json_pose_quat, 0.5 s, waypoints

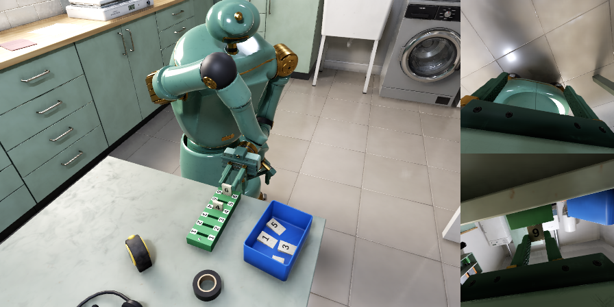R 564 -201 776, 62 -78 -10, 78 63 1, 27. L 347 32 477, 0 0 -100, 0 -100 0, 110. Camera 1109 -470 1349, -71 36 -61, 47 88 -2
{"right": {"position": [0.564, -0.201, 0.776], "rotation": [0.605, 0.323, 0.668, -0.288], "gripper": 0.027}, "left": {"position": [0.347, 0.032, 0.477], "rotation": [0.000, 1.000, 0.000, -0.001], "gripper": 0.110}}

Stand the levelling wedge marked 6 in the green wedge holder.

{"right": {"position": [0.564, -0.201, 0.765], "rotation": [0.605, 0.323, 0.669, -0.288], "gripper": 0.022}}
